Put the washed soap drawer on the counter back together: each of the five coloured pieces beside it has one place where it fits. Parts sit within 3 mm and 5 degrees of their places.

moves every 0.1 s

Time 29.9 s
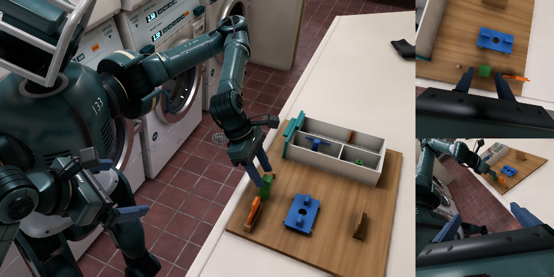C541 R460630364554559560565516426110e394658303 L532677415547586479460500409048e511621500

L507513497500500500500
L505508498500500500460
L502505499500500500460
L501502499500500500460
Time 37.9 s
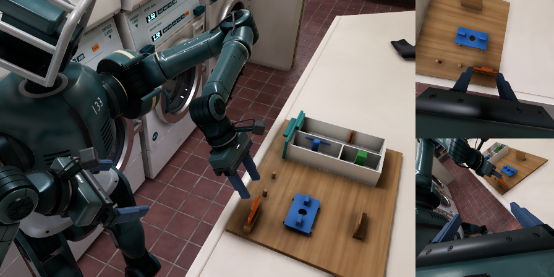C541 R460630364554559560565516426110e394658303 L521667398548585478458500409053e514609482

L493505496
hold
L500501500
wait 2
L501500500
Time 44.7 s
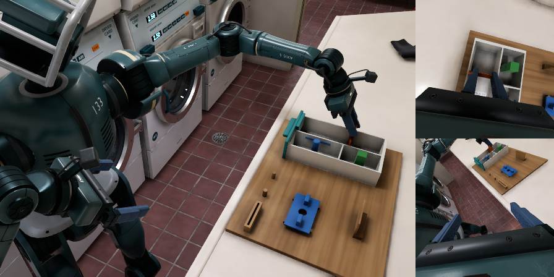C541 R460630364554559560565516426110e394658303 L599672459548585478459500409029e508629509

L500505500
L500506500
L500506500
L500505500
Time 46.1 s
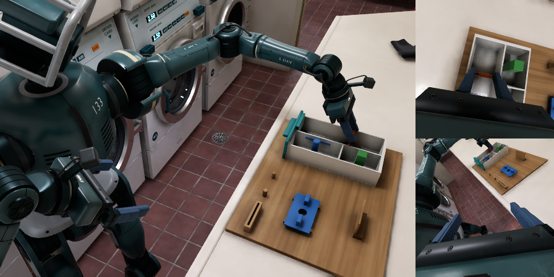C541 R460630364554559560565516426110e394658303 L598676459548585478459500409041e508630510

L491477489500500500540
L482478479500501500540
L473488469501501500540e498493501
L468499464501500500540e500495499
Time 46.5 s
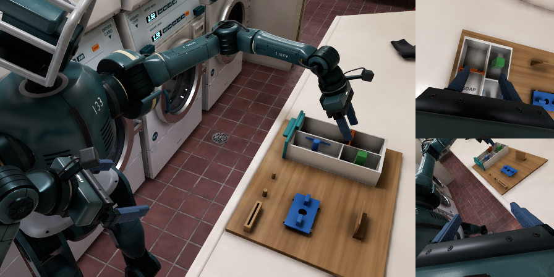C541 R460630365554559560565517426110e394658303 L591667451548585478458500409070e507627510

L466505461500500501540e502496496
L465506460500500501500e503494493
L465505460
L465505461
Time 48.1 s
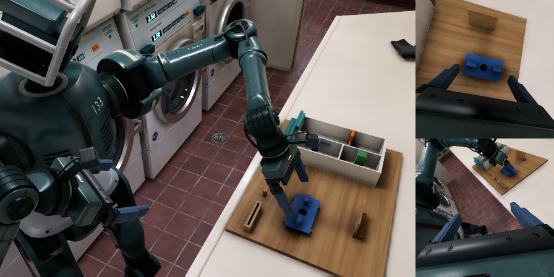C541 R460630364554559560565516426110e394658303 L551677401547586479458500409110e516617486

hold
L505509498
L510518495
L511521495
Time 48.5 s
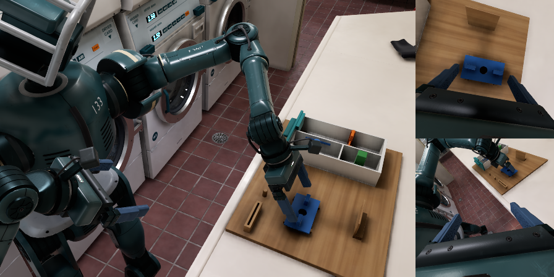C541 R460630364554559560565516426110e394658303 L554682400546586479458500409110e517619484

L510518495500499500500
L507511497
L503506498500500500460
L501503500500500500460
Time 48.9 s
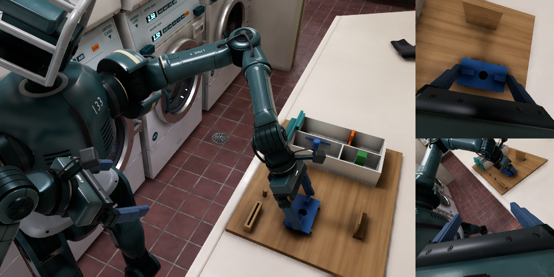C541 R460630364554559560565516426110e394658303 L556686399547586479459500409100e518621482

L501502500500500500460
L501501500500500500460
L500501500500500500490
L500501500500500500490
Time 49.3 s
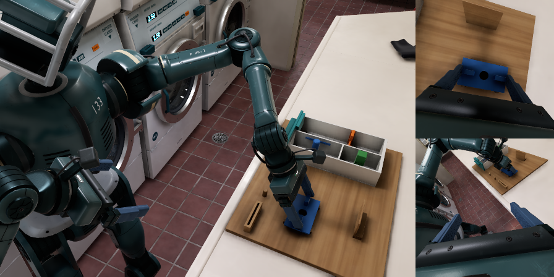C541 R460630364554559560565516426110e394658303 L556686399547586479459500409095e518621482

L500501500500500500490
hold
hold
hold
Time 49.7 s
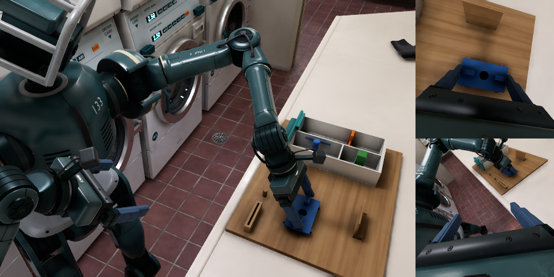C541 R460630364554559560565516426110e394658303 L556686399547586479459500409095e518621482

L500492500500501500500
L501483502500502500500e497493505
L503478508499507500500e494492516
L505478514500513500500e493498525
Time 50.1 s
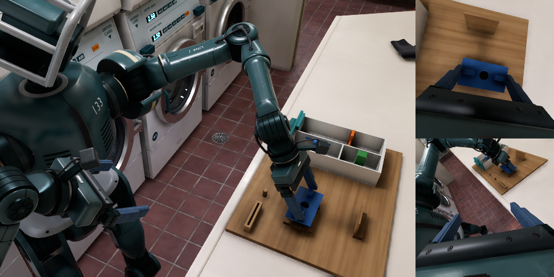C541 R460630364554558560565517426110e394658303 L557679401545586475452500412095e517619485

L507482520500518500500e492506531
L509488524500522500500e490510535
L510491527500525500500
L510491530500528500500
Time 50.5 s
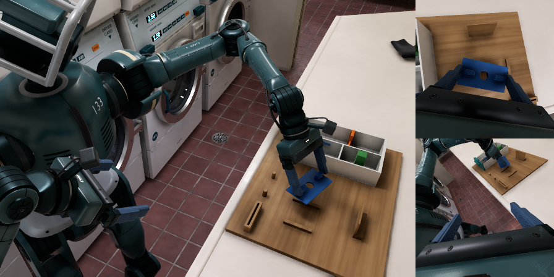C541 R460630364554558560565517426110e394658303 L561674412534586462425500434095e512623500

L509491531500528500500
L510491531500528500500
L510491532501529500500
L509492532501529500500
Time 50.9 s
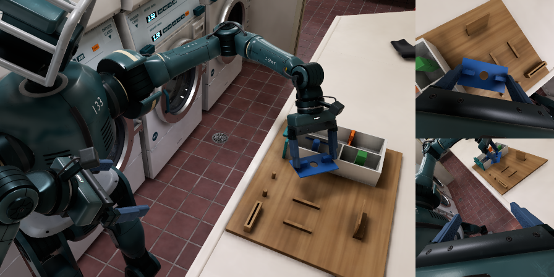C541 R460630364554558560565516426110e394658303 L564670426514586451405499470095e508628509

L509492532500529499500
L509492532500529499500
L509494531500527500500
L508495528500525500500
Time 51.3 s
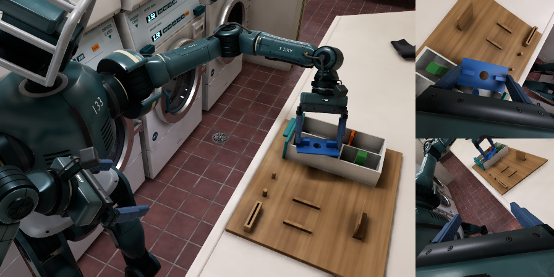C541 R460630365554559560565516426110e394658303 L568667440493586449401499511095e508629508

L506496523501521499500
L505498520501517499500
L505500516500513500500e504494490
L504501513500510500500
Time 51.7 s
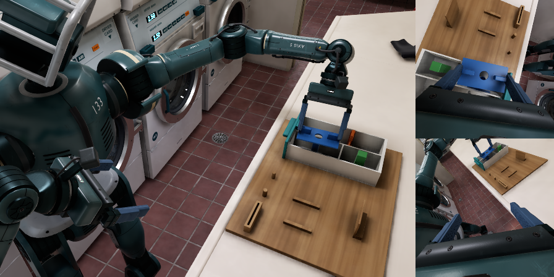C541 R460630364554559560565516426110e394658303 L570666448482586452406499534095e511628504

L503502509501508500500
L502504506501506500500
L501505504
L500505502
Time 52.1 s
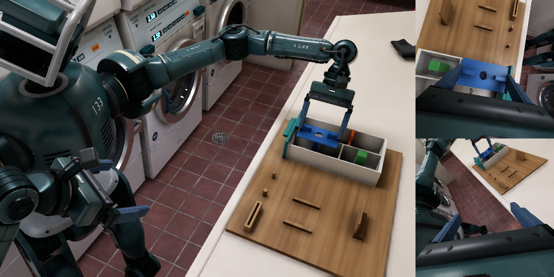C541 R460630364554559560565516426110e394658303 L571668451479586454409499541095e512627501

hold
L500502500
hold
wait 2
L500501500
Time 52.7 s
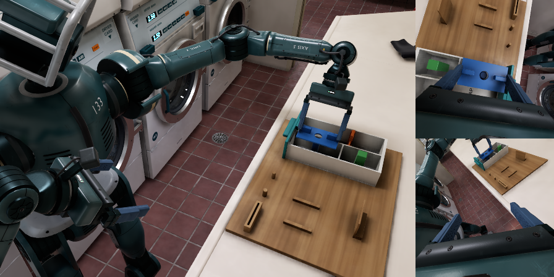C541 R460630364554559560565516426110e394658303 L571669451479586454409499541095e512628502

L500503500
L500505499
L500505499
L500505500
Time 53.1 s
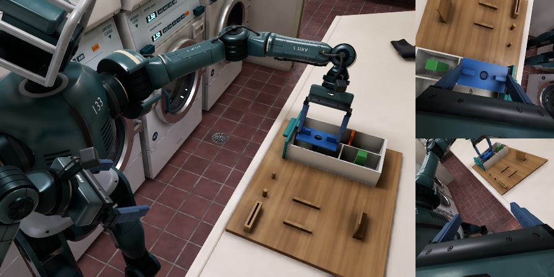C541 R460630364554559560565516426110e394658303 L571670451479586454409499541095e512628502

L500506500
L500506500
L500505500
L500505500
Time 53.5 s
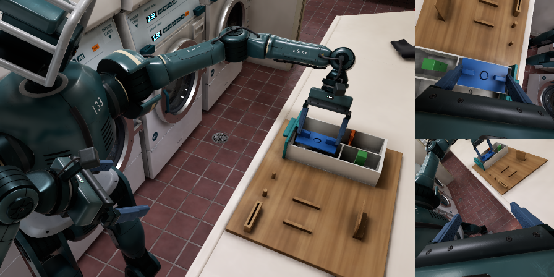C541 R460630364554559560565516426110e394658303 L571673451479586454409499541095e512629502

L500506500
L500506500
L500505500
L500505500
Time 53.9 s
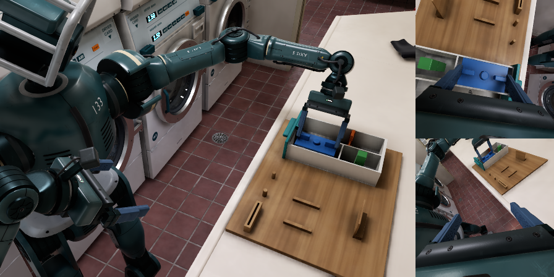C541 R460630364554559560565516426110e394658303 L571675451479586454409499541095e512630502

L500505500
L500505500
L500505500
L500505500500500500512
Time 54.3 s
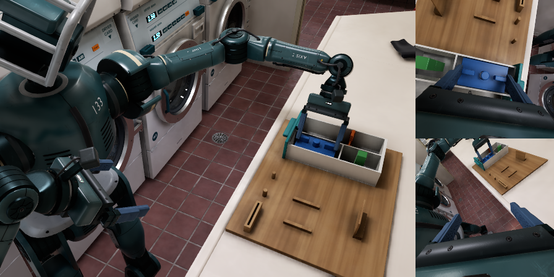C541 R460630364554559560565516426110e394658303 L571678451479586454409499541095e512631502

hold
L500500500500500500500
hold
hold
